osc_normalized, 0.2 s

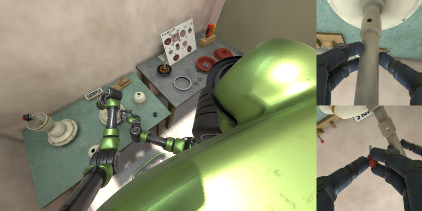R 547 -74 162, 96 23 -17, -14 90 41, 1, tips 0 -9 144, 12 9 146, -12 9 146. L 652 -1 198, 53 1 -85, -4 100 -1, 16, tips 0 18 144, 12 -15 146, -12 -14 145. Base. Camera 85 -41 951, 38 -30 -87, -61 -79 0

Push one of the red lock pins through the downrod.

[0.058, 0.104, -0.079, 0.107, -0.124, 0.072, 1.00, 0.000, 0.000, 0.000, 0.000, 0.000, 0.000, 0.000, 0.000, 0.000, 0.000, 0.000, 0.000, 0.000, 0.000, 0.000, 0.99, 0.000, 0.000, 0.000, 0.000, 0.000, 0.000, 0.000, 0.000, 0.000, 0.000, 0.000, 0.000]
